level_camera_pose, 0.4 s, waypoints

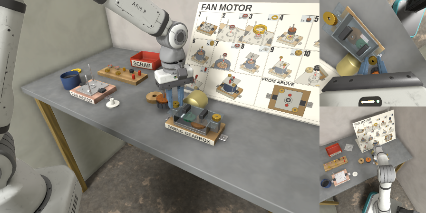R 23 382 577, 1 100 0, -95 1 -30, 24. Base. Camera 461, -4 56 83, 100 8 0
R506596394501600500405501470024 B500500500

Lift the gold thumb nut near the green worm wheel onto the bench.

R506595394500600499470499404013
